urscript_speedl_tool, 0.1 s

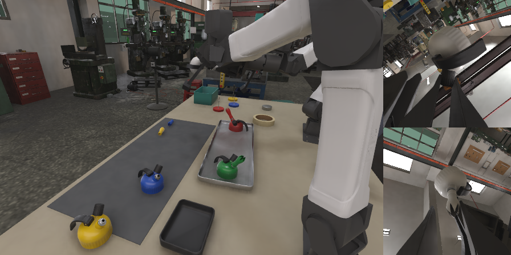R 103 98 743, -99 -12 12, -17 60 -78, 36. L 44 72 719, 8 2 100, -70 -71 7, 18. Camera 363, 0 43 90, 100 -1 0

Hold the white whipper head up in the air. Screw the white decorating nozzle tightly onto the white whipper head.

speedl(in_tool([0.024, 0.013, 0.004, -0.04, 0.06, -2.26]), a=5) # right
rq_move(132) # right
speedl(in_tool([0.000, 0.000, 0.000, 0.00, 0.00, 0.00]), a=5) # left
rq_move(229) # left
